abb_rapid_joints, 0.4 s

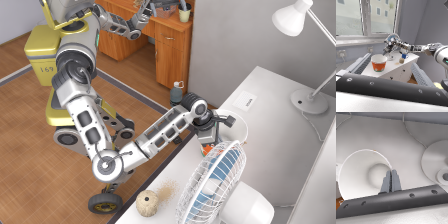R joints 41 61 -30 106 -127 87 46, 509 -381 159, 48 -11 -87, -31 -95 -5, 3. L joints 40 33 -1 114 -66 78 -34, 395 118 393, 7 -100 -7, -99 -6 -11, 110. Torso joints 378. Camera 274 -846 858, 8 67 -74, 99 -12 0
T_ROB_R: MoveAbsJ [41.1,61.3,-29.5,106.2,-127.0,87.1,45.9], vmax, fine, tool0;
T_ROB_R: g_MoveTo 3.0;
T_ROB_L: MoveAbsJ [39.8,32.5,-0.7,114.5,-65.7,78.2,-34.3], vmax, fine, tool0;
T_ROB_L: g_MoveTo 110.0;
Set_torso [377.7];

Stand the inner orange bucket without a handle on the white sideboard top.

T_ROB_R: MoveAbsJ [43.9,62.3,-26.5,105.8,-121.5,89.0,45.2], vmax, fine, tool0;
T_ROB_R: g_MoveTo 0.0;
